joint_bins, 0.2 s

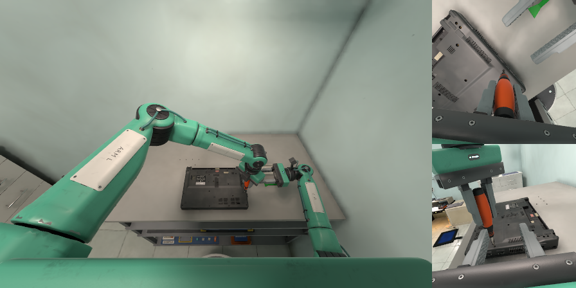R joints 10 18 6 79 -81 99 -90, 525 -229 118, -1 99 -12, 100 1 0, 50. L joints 87 -8 -117 82 91 -63 -140, 486 -156 123, 0 0 -100, -77 -63 0, 26. Torso joints 767. Base. Head 0 46. Camera 136 -2 759, 69 0 -72, 0 -100 0

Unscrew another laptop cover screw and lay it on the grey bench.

128 128 128 127 128 128 127 116 128 127 125 126 130 131 80 0 130 128 128 128 128 128
